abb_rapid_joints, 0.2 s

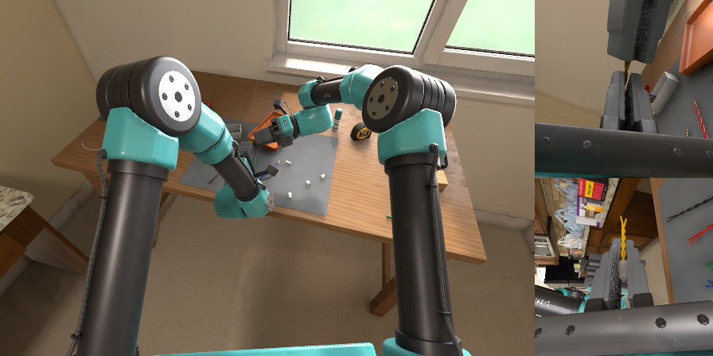R joints -4 56 72 59 76 122, 678 -10 154, -18 96 -23, 47 -12 -87, 11. L joints -21 56 121 7 -93 80, 655 29 143, 96 -20 18, 14 -20 -97, 4. Camera 48 -4 696, 66 -3 -75, -5 -100 0
T_ROB_R: MoveAbsJ [-4.4,56.1,71.7,58.7,76.1,122.1], vmax, fine, tool0;
T_ROB_R: g_MoveTo 10.9;
T_ROB_L: MoveAbsJ [-21.2,56.0,121.4,6.6,-93.2,79.7], vmax, fine, tool0;
T_ROB_L: g_MoveTo 4.4;

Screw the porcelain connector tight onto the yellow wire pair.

T_ROB_R: MoveAbsJ [-4.4,56.1,71.6,58.7,75.9,148.4], vmax, fine, tool0;
T_ROB_R: g_MoveTo 0.0;
T_ROB_L: MoveAbsJ [-20.7,58.7,120.0,4.8,-100.4,77.6], vmax, fine, tool0;
T_ROB_L: g_MoveTo 0.0;
